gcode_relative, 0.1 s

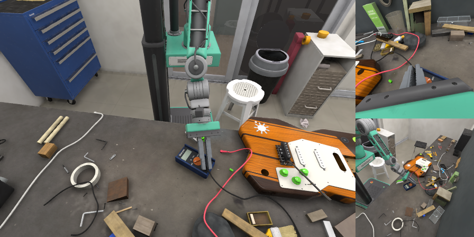R 44 -685 52, 8 -80 -59, -100 -9 0, 9. Camera -51 -974 601, 0 68 -74, 100 -1 -1

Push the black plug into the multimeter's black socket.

G91 G1 X-0.1 Y0.1 Z-2.3 A0.0 B0.0 C0.0 S0.0
